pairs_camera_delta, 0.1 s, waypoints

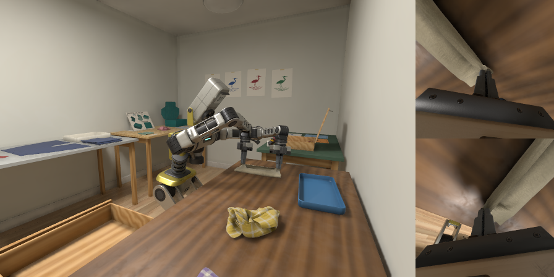R 221 145 1299, -11 99 -2, 38 2 -93, 2. L 409 162 1202, -10 99 -3, 97 11 22, 2. Base. Camera 1203, 0 -99 -17

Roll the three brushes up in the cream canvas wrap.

R: position x=-1 y=+1 z=+2 rotation rx=+0.2 ry=+0.0 rz=+0.5 grip=+1 | L: position x=+3 y=+0 z=+1 rotation rx=+0.0 ry=+0.0 rz=-0.4 grip=+1 | base forward=-1 left=+0 turn_left=+0.0
